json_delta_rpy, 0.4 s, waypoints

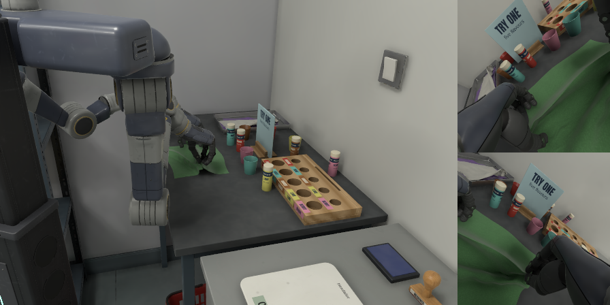R 437 -218 913, 10 -6 -99, 57 -82 11, 0, tips 15 33 124, 21 46 124, 4 45 124, -12 47 122, -28 49 109. L 603 -114 879, 0 -3 -100, -43 90 -3, 55, tips 15 -11 124, 21 -80 125, 4 -82 125, -13 -81 121, -27 -82 111. Base. Camera -564 -559 1451, 87 22 -44, 26 -96 3

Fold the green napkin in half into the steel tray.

{"right": {"position": {"x": -0.1, "y": 0.2, "z": 0.1}, "rotation": {"roll": 0.1, "pitch": 0.1, "yaw": 0.0}, "thumb": {"thumb_x": 0.9, "thumb_y": 11.3, "thumb_z": -3.2}, "index": {"index_x": -0.6, "index_y": -4.7, "index_z": -1.6}, "middle": {"middle_x": 0.1, "middle_y": -1.1, "middle_z": -0.6}, "ring": {"ring_x": 0.0, "ring_y": 0.5, "ring_z": 0.0}, "little": {"little_x": 0.2, "little_y": 0.7, "little_z": 0.0}}, "left": {"position": {"x": 0.4, "y": -1.4, "z": -0.7}, "rotation": {"roll": -0.6, "pitch": -0.4, "yaw": 0.0}, "grip": 0.51, "thumb": {"thumb_x": -0.1, "thumb_y": -4.1, "thumb_z": 0.0}, "index": {"index_x": 0.0, "index_y": 0.9, "index_z": 0.0}, "middle": {"middle_x": 0.0, "middle_y": 1.6, "middle_z": 0.0}, "ring": {"ring_x": 0.0, "ring_y": 0.1, "ring_z": 0.0}, "little": {"little_x": -1.0, "little_y": -0.5, "little_z": -2.0}}}
